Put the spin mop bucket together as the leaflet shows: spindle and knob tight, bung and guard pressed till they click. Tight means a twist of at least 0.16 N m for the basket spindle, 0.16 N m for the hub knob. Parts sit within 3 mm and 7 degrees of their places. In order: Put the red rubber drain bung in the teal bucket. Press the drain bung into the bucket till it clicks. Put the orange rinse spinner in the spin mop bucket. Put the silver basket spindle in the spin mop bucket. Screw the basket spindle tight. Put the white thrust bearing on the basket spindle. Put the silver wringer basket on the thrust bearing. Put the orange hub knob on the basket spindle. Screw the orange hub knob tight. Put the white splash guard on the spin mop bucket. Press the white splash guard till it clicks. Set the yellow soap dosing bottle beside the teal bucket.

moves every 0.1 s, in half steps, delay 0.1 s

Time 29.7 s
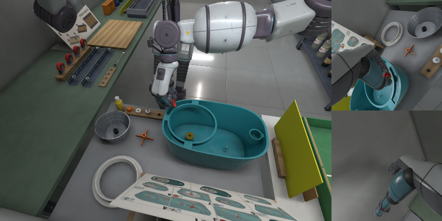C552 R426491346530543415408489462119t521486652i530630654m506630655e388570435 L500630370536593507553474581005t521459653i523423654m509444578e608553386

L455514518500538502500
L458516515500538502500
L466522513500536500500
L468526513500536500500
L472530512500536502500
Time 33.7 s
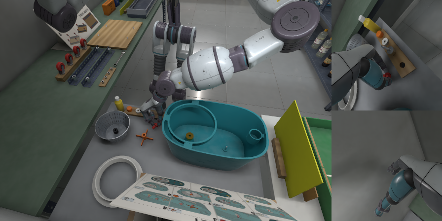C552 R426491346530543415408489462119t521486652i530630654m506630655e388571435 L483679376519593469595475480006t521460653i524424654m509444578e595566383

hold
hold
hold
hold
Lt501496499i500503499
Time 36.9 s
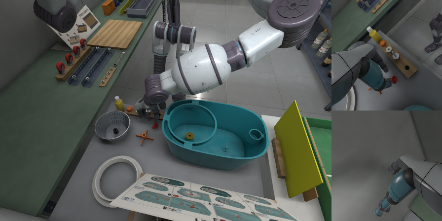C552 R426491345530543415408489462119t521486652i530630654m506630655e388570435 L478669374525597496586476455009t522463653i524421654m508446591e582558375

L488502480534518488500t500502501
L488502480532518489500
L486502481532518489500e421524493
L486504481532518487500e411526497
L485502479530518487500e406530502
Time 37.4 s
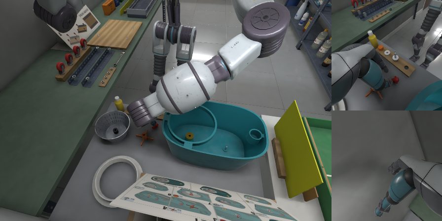C552 R426491346530543415408489462119t521486652i530630654m506630655e388570435 L476670370534593517576484437011t521464653i523420655m508446593e567564374

L488502480530518487500e401532507
L488504482530518487500e394532513
L489506486527516490500e399532516
L491502488521512491500e416526516
L496502493513508493500e443516512
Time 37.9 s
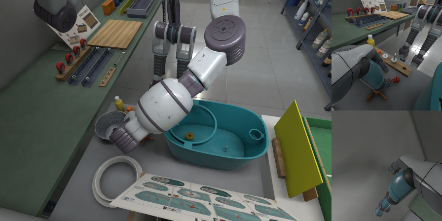C552 R426491346530543415408489462119t521486652i530630654m506630655e388570435 L473670366546581536563499422011t521464653i523420655m508446593e538573377

L500504498505504495500
hold
hold
L500500500
L505508505500502500500
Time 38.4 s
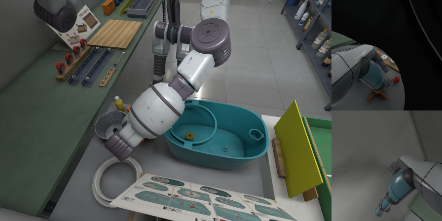C552 R427491346530543415408489462119t521486652i530630654m506630655e388570435 L473670365549578538561501421011t521464653i523420655m508446593e535574378

L513520512500504500500
L520532516500506498500
L522534518500506498500
L520532516500504500500
L517528513
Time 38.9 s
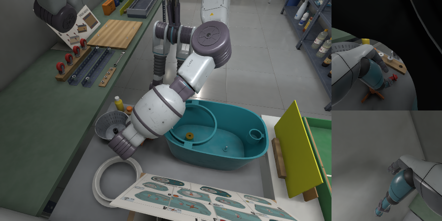C552 R426491346530543415408489462119t521486652i530630654m506630655e388570435 L477676369551578536558500418011t521464653i523420655m508446593e537578380

L513524512500502500500
L512518510
L508514507
L505508503
hold
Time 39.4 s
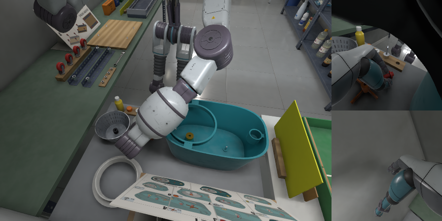C552 R426491346530543415408489462119t521486652i530630654m506630655e388570435 L480681371552578536557500418011t521464653i523420655m508446593e538580380

hold
hold
Lt499496500i500504500
Lt499494500i500506500
Li501506500
Lt499494500i501506500
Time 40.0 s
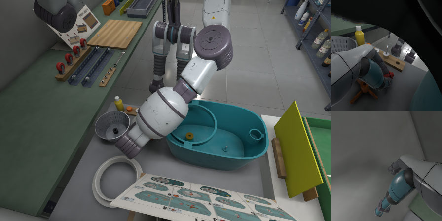C552 R426491346530543415408489462119t521486652i530630654m506630655e388571435 L480681371552578536557500418006t522461654i524424655m508446593e538580380

Lt499494500i501506500
Lt499494500i501506500
Lt499497499i500503499
Lt499494497i501506497m500500498
Lt499490496i501509496m501501496
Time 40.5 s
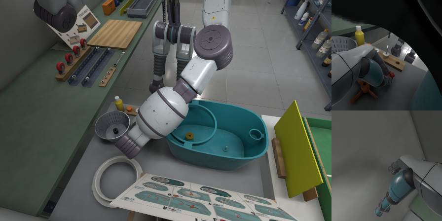C552 R426491346530543415408489462119t521486652i530630654m506630655e388571435 L480681371552578536557500418001t523458654i524429655m508446593e538580380

hold
Lt500490497m500500496
Lt500492498i501507498m500500496
Lt500495499i501504499m500500496
Lt500496499i501503499m500500496
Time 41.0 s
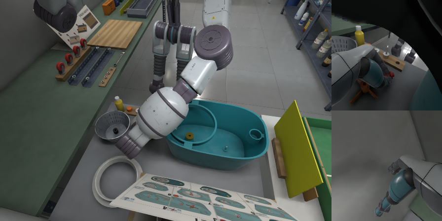C552 R426491346530543415408489462119t521486652i530630654m506630655e388570435 L480681371552578536557500418000t522457653i524429655m509446587e538580381

Lm500500497
L498492498i500504499m500499498
L493480495e502482491
L490462492497500503500e515468483
L493446495493498506500e540460479
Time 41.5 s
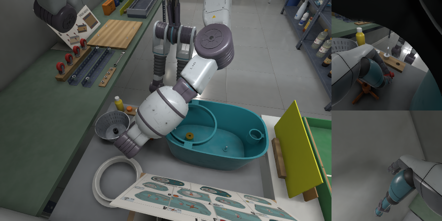C552 R426491346530543415408489462119t521486652i530630654m506630655e388571435 L479677370551579535557500418000t522457653i524428655m509445583e539577379

L499428496488496513500e574444474
L504408501480496521500e606428471
L507392505475494526500t500495498i501506498e626420477
L508386507475492528500t500494498i501507498m500500499e624422487
L506392509475492528500t501493498i501508498m500499497e616430497
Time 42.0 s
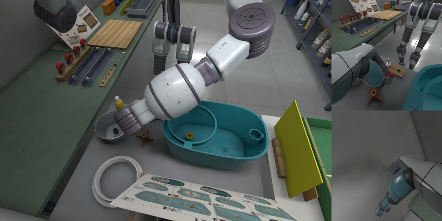C552 R427491346530543415408489462119t521486652i530630654m506630655e388570435 L479653370535592520560494420000t522457653i524429655m509445583e566558372

L504404509475494528500t501492498e608440505
L506418511473494528500t501491498i501509497m500499497e601450513
L507430513473494528500e594458520
L508444517475494528500t501490498e589468526
L509460523475494528500t501492498i501507498
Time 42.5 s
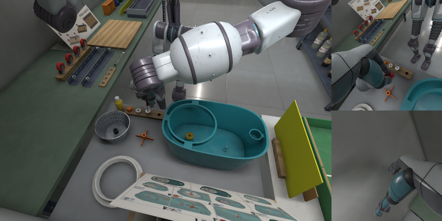C552 R426490346530543415408489462119t521486652i530630654m506630655e388570436 L479633372510599497566491426000t522457653i524429655m509444579e591545376

L509476525473494528500t501493498i501506498
L507486525473494528500t501492498i501508498
L508496527473494528500t501491497i501509497
L508504529473494526500
L508512527473494526500
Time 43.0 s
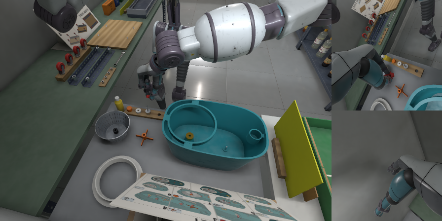C552 R426491346530543415408489462119t521486652i530630654m506630655e388571436 L480629378488595472573489432000t522457653i524429655m509444579e610544385

L509520521473496528500
L510532516473496528500e551520538
L510540510473494526500e545528539
L510548506475494526500
L509554502475496526500
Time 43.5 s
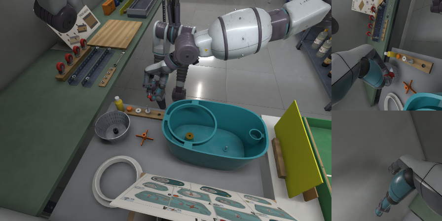C552 R426491346530543415408489462119t521486652i530630654m506630655e388570435 L481636381468580450578492438000t522457653i524429655m509444579e623551395

L511560502476496524500e531560547
L508554498480496519500
L507548494483498516500
L507548492485498516500
L507550492485496514500
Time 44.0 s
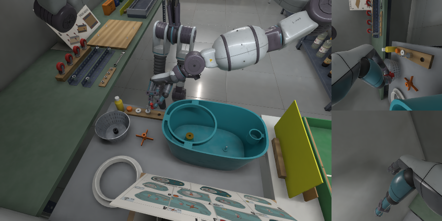C552 R426491346530543415408489462119t521486652i530630654m506630655e388570435 L482647380458566438581495441000t522457653i524429655m509444579e628563404

L509552492485496514500
L508552490485496514500
L508554488485496514500t502491498
L506558489486496513500e503578569
L508558488485496514500e500582576
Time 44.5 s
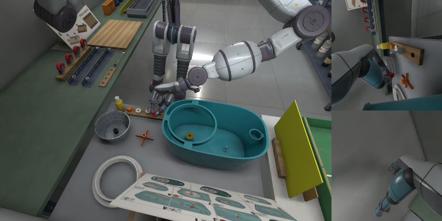C552 R426491346530543415408489462119t521486652i530630654m506630655e388570435 L484659377453552429583498444000t522457653i524429655m509444579e632581418

L506558489485496514500
L506562490486496513500
L508552488486496511500
L507532494491496506500
L504514499
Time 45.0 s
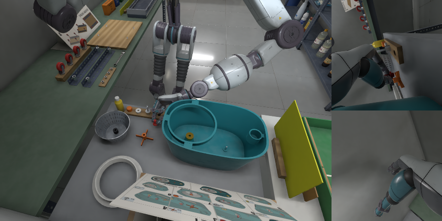C552 R427491346530543415408489462119t521486652i530630654m506630655e388571435 L485673374449538422584501446000t523457653i524429655m509444579e629604441

Lt502492498i501507498
Lt501495499i500504499
Lt501496499m500501502
Lm500501503
L500504500m500501503
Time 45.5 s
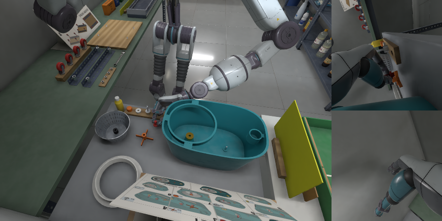C552 R426491346530543415408489462119t521486652i530630654m506630655e388571435 L485673374450537422584501446000t523457654i524429655m509445581e629604442

L500508500m500500503
L500510500
L500512500
L500512500
L500510500500500498500
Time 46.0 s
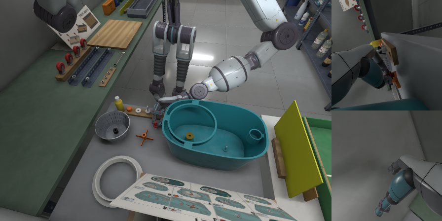C552 R426491346530543415408489462119t521486652i530630654m506630655e388571435 L485675374450537422584501446000t523457654i524429655m509445584e628606443

L500510500
L500510500
L500510500
L500510500
L500510500
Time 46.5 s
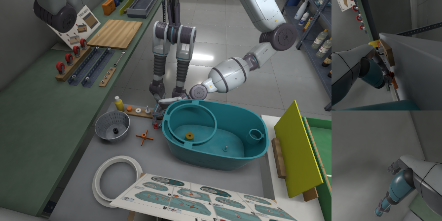C552 R426491346530543415408489462119t521486652i530630654m506630655e388571435 L485678374450538422584500446000t523457654i524429655m509445584e627607443

L500508500
L500508500
L500500500
Lt502495498i501506498
Lm500500499
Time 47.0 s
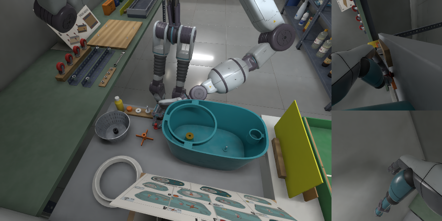C552 R426491346530543415408489462119t521486652i530630654m506630655e388571435 L485679374450538422584500446000t522457653i524429655m509445584e627608444

Li501505498
Lt501494499
hold
Lt501495499
Lt500498499i500502499
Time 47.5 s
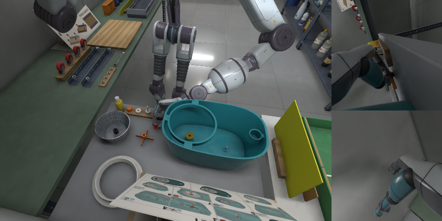C552 R426491346530543415408489462119t521486652i530630654m506630655e388571435 L485679374450538422584500446000t523457653i524429655m509445583e627608443

Lt500501500i500501500
Li500499500
Lt500501500
Lt500501500i500499500
Lt500502500i499498500
Lt500506500i499493500m500500502
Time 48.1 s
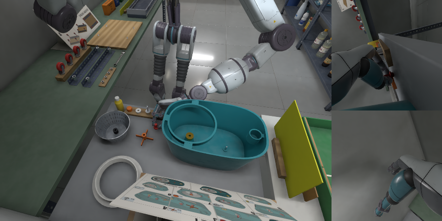C552 R426491346530543415408489462119t521486652i530630654m506630655e388571435 L485679374450538422584500446003t522459653i524427655m509445583e627607443

Li499492500m500502504
Lt499503500i499494500m500501506
Lm500500506
Lm500499506
Lm500500503
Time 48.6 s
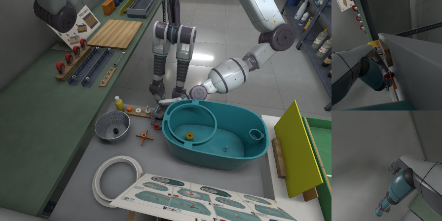C552 R426491346530543415408489462119t521486652i530630654m506630655e388571435 L485679374450538422584500446011t522464653i523419655m509446590e627607443

Lm500500502
hold
hold
L512492520
L524480536
L527466539
